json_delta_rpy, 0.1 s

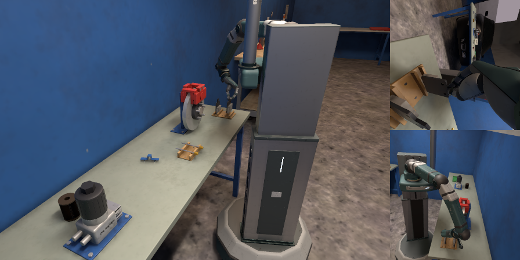R 423 225 125, -62 23 -75, -33 -95 -2, 0, tips 16 41 124, 21 54 125, 6 54 125. Base. Camera -1090 285 671, 88 10 -46, 10 -99 -1

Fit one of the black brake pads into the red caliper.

{"arm": {"position": {"x": -0.9, "y": 1.3, "z": 10.2}, "rotation": {"roll": 3.2, "pitch": -0.6, "yaw": 2.2}}}
